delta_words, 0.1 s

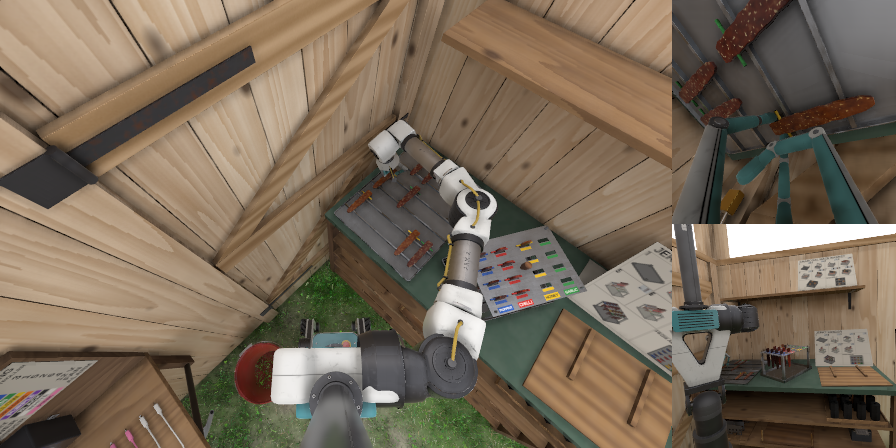R 233 1016 699, 28 92 28, -93 20 30, 45, tips 0 -20 199, -38 -22 122, -19 11 200. Base. Camera 1033, 0 91 41, 100 0 0

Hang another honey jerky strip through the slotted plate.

R left 3 up 16 near 3 tipaway 0 close 15t500502500i500500500m502496499 B500500500
